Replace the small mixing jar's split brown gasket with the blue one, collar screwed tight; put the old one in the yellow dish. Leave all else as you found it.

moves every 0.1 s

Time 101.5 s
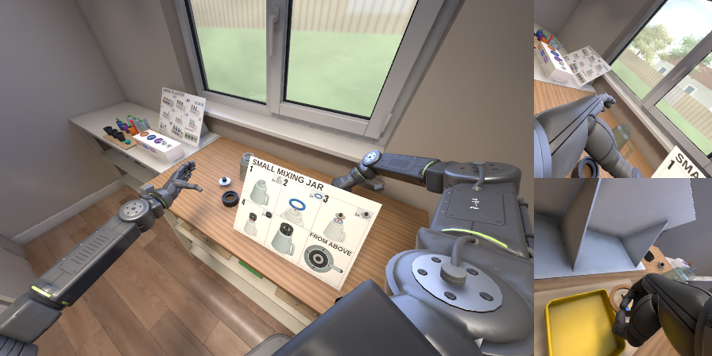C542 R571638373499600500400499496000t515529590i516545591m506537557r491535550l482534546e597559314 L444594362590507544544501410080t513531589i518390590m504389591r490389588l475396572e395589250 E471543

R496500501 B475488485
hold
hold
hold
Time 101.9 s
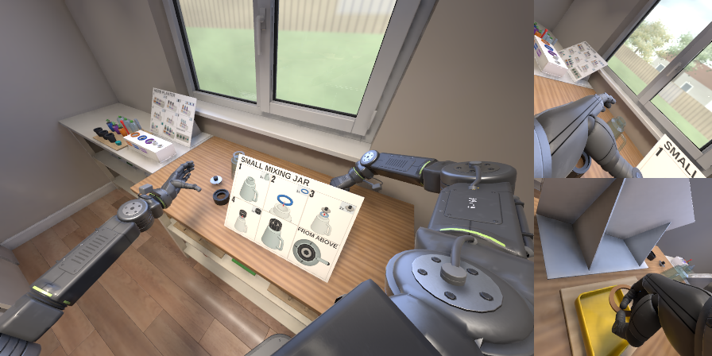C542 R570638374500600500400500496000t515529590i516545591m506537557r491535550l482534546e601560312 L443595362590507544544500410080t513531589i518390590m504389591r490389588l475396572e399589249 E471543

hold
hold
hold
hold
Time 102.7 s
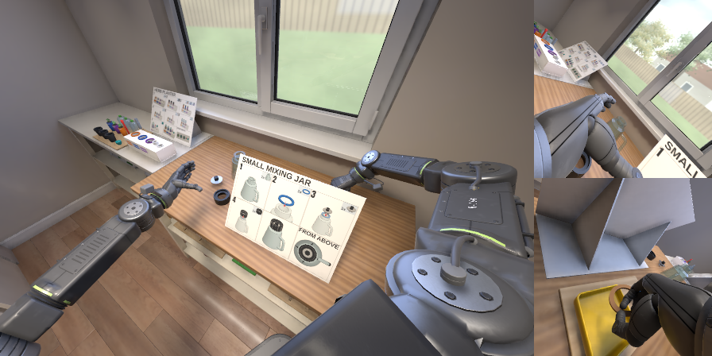C542 R571638374500600500400500496000t515529590i516545591m506537557r491535550l482534546e601560312 L444595362590507544544500410080t513531589i518390590m504389591r490389588l475396572e399589249 E471543

hold
hold
R499505500
R498511500
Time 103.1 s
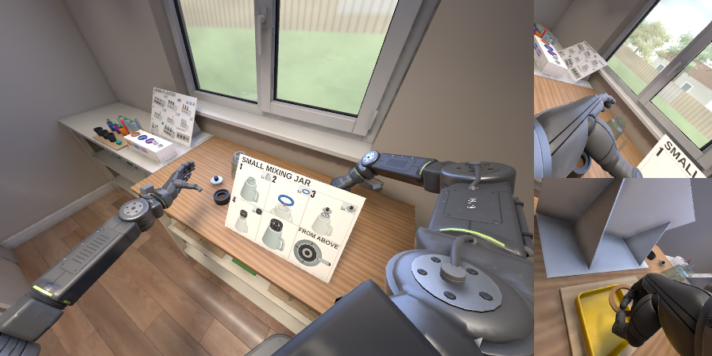C542 R571639374500600500400500496000t515529590i516545591m506537557r491535550l482534546e601560312 L444595362590507544544500410080t513531589i518390590m504389591r490389588l475396572e399589249 E471543

R498518501
R497521501
R498522501
R498521500
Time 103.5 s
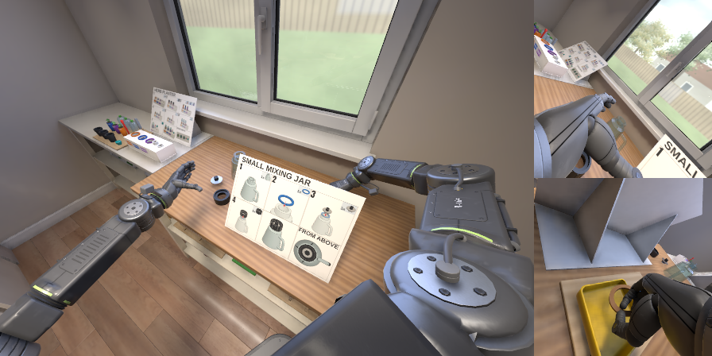C542 R570646374500600500400500496000t515529590i516545591m506537557r491535550l482534546e598563315 L444595362590507544544500410080t513531589i518390590m504389591r490389588l475396572e399589249 E471543

R499519499
R499516499
R500512499
R499508499
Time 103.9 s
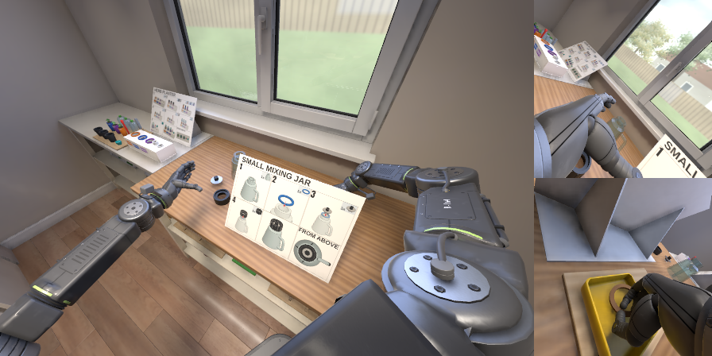C542 R570651375500600500400500496000t515529591i516545591m506537557r491535550l482534546e595567317 L444595362590507544544500410080t513531589i518390590m504389591r490389588l475396572e399589249 E471543

hold
R500502498
hold
hold
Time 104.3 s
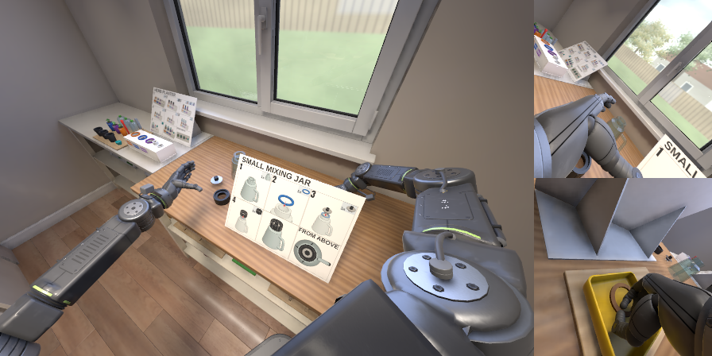C542 R570652375500600500400500496000t515529591i516545591m506537557r491535550l482534546e595567317 L444595362590507544544500410080t513531589i518390590m504389591r490389588l475396572e399589249 E471543

hold
hold
Rt500501500i500499500
Rt500499500i500501500
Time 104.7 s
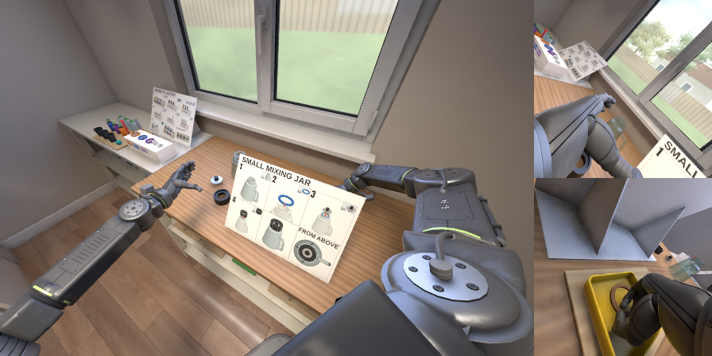C542 R570652375500600500400500496000t515529591i516545592m506537557r491535550l482534546e595567317 L444595362590507544544500410080t513531589i518390590m504389591r490389588l475396572e399589249 E471543

Rt500498500i500502500
Rt500497500i500503500
Rt500495500i499507500m500500502r500500502l500500501
Rt500497500m500500504l501499502
R499497499i499505500m500500504r500500503l501499502
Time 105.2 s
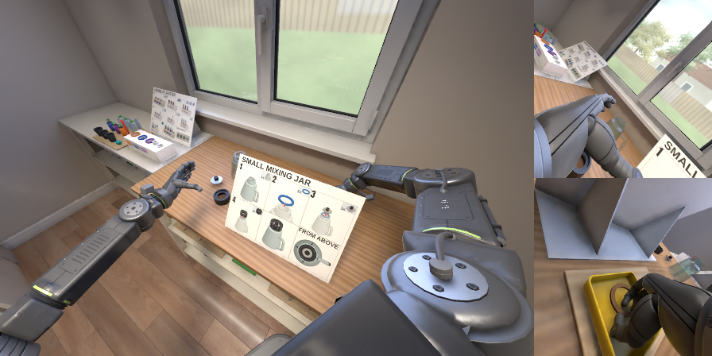C542 R570652375500600500400500496007t515525591i515552591m506537559r491535552l482534547e595567317 L444595362590507544544500410080t513531589i518390590m504389591r490389588l475396572e399589249 E471543

R499490499m499500503l501499502
R499482499500501500500r500500502l500499502
R499475499500502500500m500500501
R497470500500504500500r500500501l500500501
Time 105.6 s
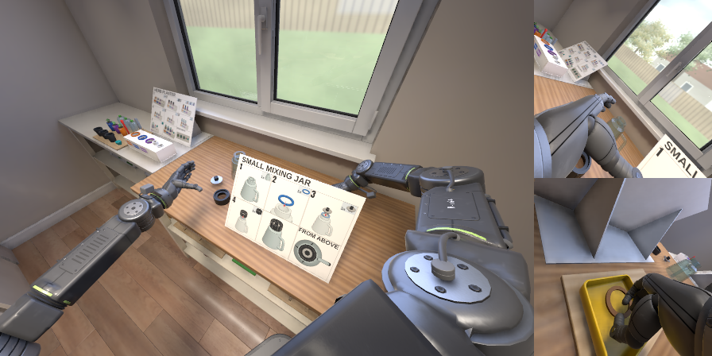C542 R570648375500600500400500497008t515525591i515554592m505537562r491535554l482533549e597565316 L444595362590507544544500410080t513531589i518390590m504389591r490389588l475396572e399589249 E471543

R489465507500510500500
R478462516500516500500r500499501
R465464525500521500500
R455471531500523500500
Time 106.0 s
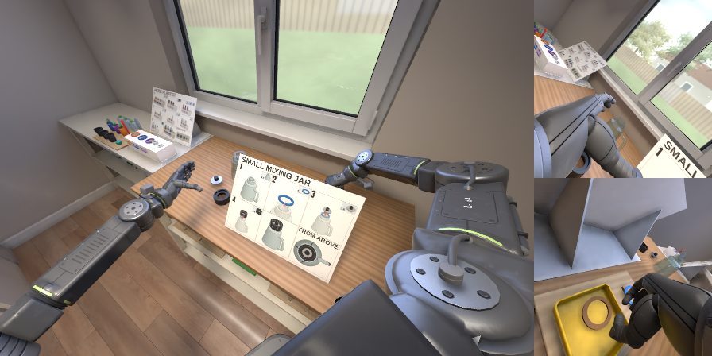C542 R564637379500600500401500511008t515525591i515554592m506537562r491534555l482533550e599561314 L444595362590507544544500410080t513531589i518390590m504389591r490389588l475396572e399589249 E471543

R450488529500525500500e485500516
R450504525501525501500e482503517
R456516518501524500500
R465522512501521500500
